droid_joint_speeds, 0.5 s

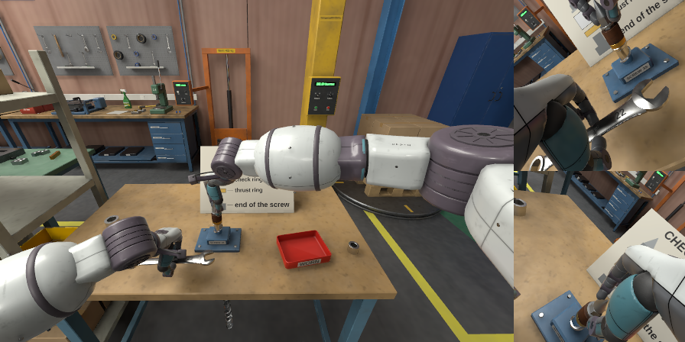R joints 120 12 -100 90 67 -55 54, 746 232 161, -1 1 -100, 82 57 0, 16, tips 21 33 153, 23 84 155, 9 54 93. L joints 44 63 -30 132 31 -85 60, 593 326 52, 1 6 -100, -98 -20 -2, 6, tips 25 -39 133, 26 -77 135, 9 -55 79. Torso joints 466. Base. Camera 214 13 594, 88 13 -47, 14 -99 0

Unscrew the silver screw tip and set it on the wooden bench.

[-0.11, -0.30, 0.13, -0.16, -0.25, -1.08, 1.40, 0.91, 0.001, 0.007, -0.002, 0.003, -0.006, -0.002, 0.000, 0.000, 0.000, 0.01, -0.01, -0.01, 0.00, -0.01, -0.01, 0.00, 1.00, 0.000, 0.000, 0.000, 0.000, 0.000, 0.000, 0.000, 0.000, 0.000, 0.002, 0.000, 0.000, 0.000]
